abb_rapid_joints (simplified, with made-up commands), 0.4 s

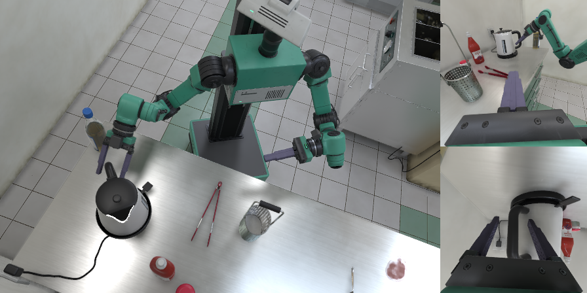R joints -6 36 54 128 36 -95 9, 360 -575 84, 67 -40 -63, 52 86 0, 64. L joints 31 20 -22 105 -84 72 -49, 404 -71 135, 1 -98 -20, -100 -1 -2, 0. Torso joints 594. Camera 781 -432 1042, -43 21 -88, 21 97 13
T_ROB_R: MoveAbsJ [-6.4,35.7,54.4,128.5,36.5,-94.7,8.7], v10, fine, tool0;
T_ROB_R: g_MoveTo 64.4;
T_ROB_L: MoveAbsJ [31.4,20.2,-21.6,104.5,-84.1,72.1,-48.9], v10, fine, tool0;
T_ROB_L: g_MoveTo 0.0;
Set_torso [594.2];

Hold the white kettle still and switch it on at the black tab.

T_ROB_R: MoveAbsJ [-6.4,35.7,54.5,128.5,36.5,-94.9,8.7], v10, fine, tool0;
T_ROB_R: g_MoveTo 24.4;
